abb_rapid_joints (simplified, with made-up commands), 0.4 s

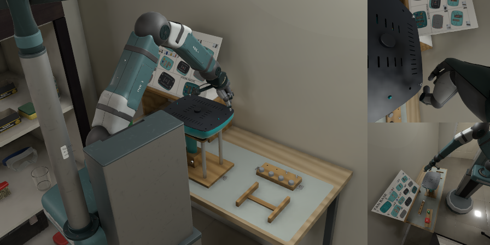R joints 78 37 101 3 -39, 181 -607 304, -34 -22 -91, 67 -73 -8, 9, tips 17 30 107, 17 64 108, 6 43 72. Torso joints 716. Base. Camera -866 448 1194, 66 -52 -54, -65 -76 -7
MoveAbsJ [77.9,37.0,100.9,3.0,-39.1], v10, fine, tool0;
g_MoveTo 9.2;
Set_thumb [17.4,29.6,106.6];
Set_index [17.5,64.1,108.3];
Set_middle [6.4,43.5,72.4];
Set_torso [715.6];
Set_base [0.0,0.0,0.0];

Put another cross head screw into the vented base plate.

MoveAbsJ [78.6,37.1,100.1,3.7,-39.3], v20, fine, tool0;
Set_index [17.3,63.8,108.3];
Set_middle [6.4,43.6,74.0];
